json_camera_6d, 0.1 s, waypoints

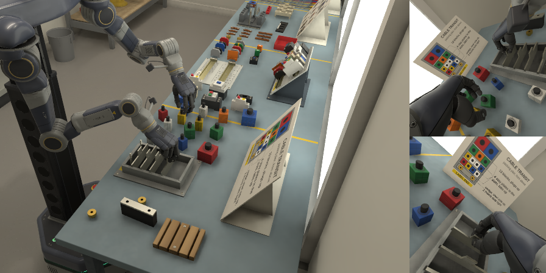R -129 74 1302, 1 80 60, 95 19 -26, 0, tips 15 40 125, 23 55 126, 7 55 126, -10 43 56, -22 42 51. L -89 -113 1439, -5 77 63, -65 -51 57, 32, tips 15 -23 124, 24 -70 125, 6 -71 125, -10 -40 66, -21 -39 60. Base. Camera 960, 5 -77 -63
{"right": {"position": [-0.129, 0.074, 1.302], "rotation": [0.323, -0.572, 0.753, 0.946, 0.189, -0.262], "gripper": 0.000, "thumb": [0.015, 0.040, 0.125], "index": [0.023, 0.055, 0.126], "middle": [0.007, 0.055, 0.126], "ring": [-0.010, 0.043, 0.056], "little": [-0.022, 0.042, 0.051]}, "left": {"position": [-0.089, -0.113, 1.439], "rotation": [-0.758, 0.385, -0.526, -0.650, -0.506, 0.567], "gripper": 0.032, "thumb": [0.015, -0.023, 0.124], "index": [0.024, -0.070, 0.125], "middle": [0.006, -0.071, 0.125], "ring": [-0.010, -0.040, 0.066], "little": [-0.021, -0.039, 0.060]}, "base": [0.000, 0.000, 0.000]}

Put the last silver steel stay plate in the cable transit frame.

{"right": {"position": [-0.129, 0.077, 1.304], "rotation": [0.323, -0.568, 0.757, 0.946, 0.187, -0.264], "gripper": 0.000, "thumb": [0.016, 0.051, 0.121], "index": [0.022, 0.049, 0.124], "middle": [0.006, 0.050, 0.123], "ring": [-0.010, 0.042, 0.056], "little": [-0.021, 0.042, 0.051]}, "left": {"position": [-0.089, -0.112, 1.438], "rotation": [-0.758, 0.385, -0.526, -0.650, -0.506, 0.567], "gripper": 0.032, "thumb": [0.015, -0.023, 0.124], "index": [0.024, -0.071, 0.125], "middle": [0.006, -0.071, 0.125], "ring": [-0.010, -0.041, 0.066], "little": [-0.021, -0.039, 0.060]}, "base": [0.001, 0.000, 0.000]}
